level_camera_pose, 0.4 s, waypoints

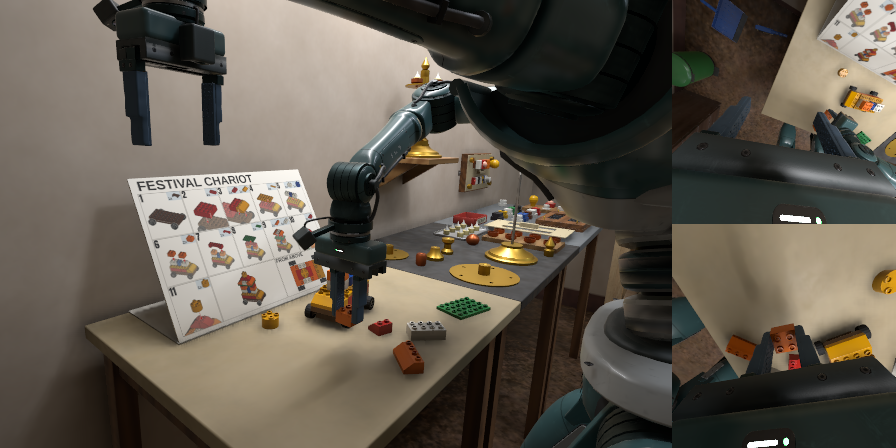R 26 274 613, 0 100 0, -75 0 66, 30. L -181 1 481, -1 100 0, 48 0 88, 88. Base. Camera 346, 1 21 98, 100 -3 0
R507568403500600500425500566030 L455500370499600500548500588088 B500500500

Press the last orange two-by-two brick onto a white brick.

R508553425501600499417501556001 L455500370499600501548500588088
